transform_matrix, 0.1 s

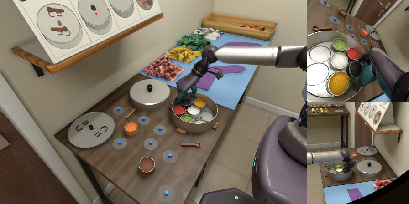R 482 -160 884, -1 1 -100, 51 86 0, 33, tips 16 14 124, 15 78 126, 6 45 63, -10 43 56, -22 42 51. Base. Camera 226 444 1465, 44 -60 -67, -82 -57 -3
matrix: -0.859 0.512 -0.014 0.482 0.512 0.859 0.008 -0.160 0.016 0.000 -1.000 0.884; gripper: 0.033; thumb: 0.016 0.014 0.124; index: 0.015 0.078 0.126; middle: 0.006 0.045 0.063; ring: -0.010 0.043 0.056; little: -0.022 0.042 0.051
base: 0.000 0.000 0.000

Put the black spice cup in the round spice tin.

matrix: -0.859 0.512 -0.013 0.481 0.512 0.859 0.007 -0.160 0.015 -0.001 -1.000 0.880; gripper: 0.018; thumb: 0.017 0.028 0.122; index: 0.016 0.064 0.124; ring: -0.011 0.043 0.056; little: -0.021 0.041 0.051
